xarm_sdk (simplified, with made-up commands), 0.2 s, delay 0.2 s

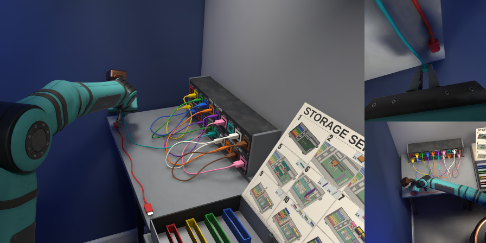R 941 135 46, 62 33 -71, -46 89 1, 14. Camera -97 -401 641, 85 23 -48, 27 -96 2
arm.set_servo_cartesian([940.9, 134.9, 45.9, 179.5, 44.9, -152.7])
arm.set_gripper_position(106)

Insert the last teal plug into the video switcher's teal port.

arm.set_servo_cartesian([924.5, 84.0, 113.7, 179.7, 45.2, -171.3])
arm.set_gripper_position(0)
